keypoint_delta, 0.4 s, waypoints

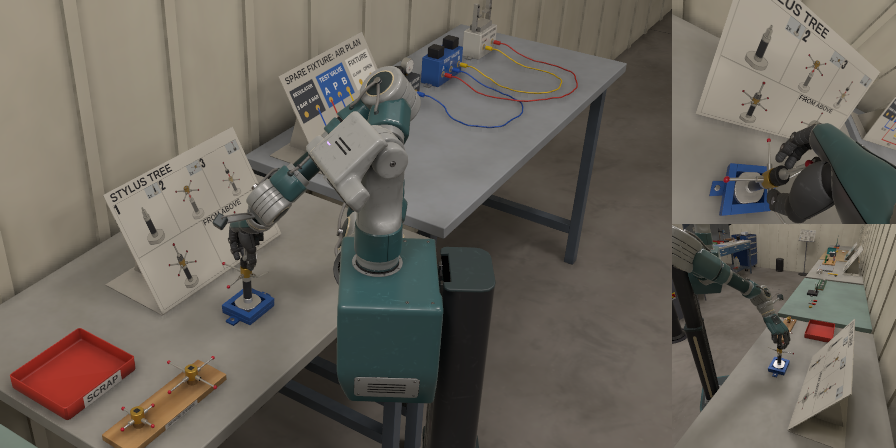R -192 1170 1682, 0 100 -1, -49 1 87, 34, tips 15 22 124, 24 71 125, 6 71 125, -10 40 66, -22 39 59. Base. Camera 1314, 0 54 84, 100 -1 0

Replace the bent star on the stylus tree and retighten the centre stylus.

R498500499479500525521499479t501512498i499493499m500493498r500501498l501501498 B500500500
